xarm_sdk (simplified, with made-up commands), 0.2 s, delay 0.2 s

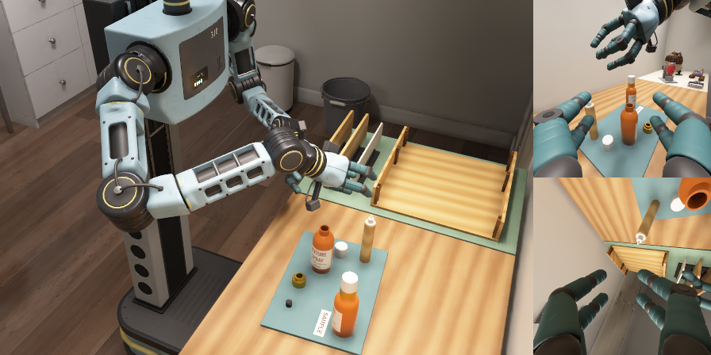R 556 -120 262, 53 60 -60, -85 34 -40, 40, tips 19 -28 131, 19 28 131, -19 28 131, -19 -28 131. L 438 -54 190, 68 -73 -3, -74 -68 -2, 80, tips 19 48 131, 19 -48 131, -19 -48 131, -19 48 131. Base. Camera 770 -1023 953, -35 72 -60, 90 43 0
right.set_servo_cartesian([556.4, -119.8, 262.1, -146.0, 43.9, -86.9])
right.set_gripper_position(302)
right.move_thumb(18.6, -27.7, 130.9)
right.move_index(18.6, 28.1, 131.1)
right.move_middle(-18.6, 28.1, 131.1)
right.move_ring(-18.6, -28.1, 131.1)
left.set_servo_cartesian([438.5, -53.8, 190.3, -148.6, -87.8, -78.7])
left.set_gripper_position(608)
left.move_thumb(18.6, 47.8, 131.0)
left.move_index(18.6, -48.3, 131.1)
left.move_middle(-18.6, -48.3, 131.1)
left.move_ring(-18.6, 48.2, 131.1)
base.move(0.0, 0.0, 0.0)

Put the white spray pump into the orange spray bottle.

right.set_servo_cartesian([586.2, -84.7, 222.1, -174.2, 36.3, -137.8])
right.set_gripper_position(304)
right.move_thumb(18.6, -28.0, 130.3)
right.move_index(18.6, 28.7, 130.5)
right.move_middle(-18.6, 28.6, 130.5)
right.move_ring(-18.6, -28.7, 130.5)
left.set_servo_cartesian([444.5, -86.4, 108.7, -185.4, -89.5, -38.5])
left.set_gripper_position(607)
left.move_thumb(18.6, 48.2, 130.6)
left.move_index(18.6, -48.4, 130.8)
left.move_middle(-18.6, -48.4, 130.8)
left.move_ring(-18.6, 48.4, 130.8)
